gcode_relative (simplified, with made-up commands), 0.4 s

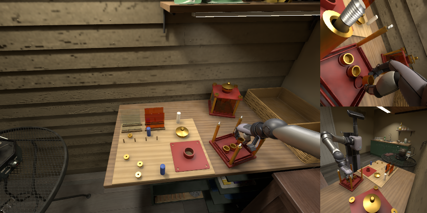R 563 -388 63, 7 -20 -98, 94 35 -1, 21, tips 12 21 104, 20 54 105, 5 55 105, -9 36 47. Base. Camera 138 -5 593, 79 -2 -61, -2 -100 0

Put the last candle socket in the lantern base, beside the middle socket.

G91 G1 X-0.1 Y0.0 Z-7.2 A0.0 B0.0 C0.0 S6.3
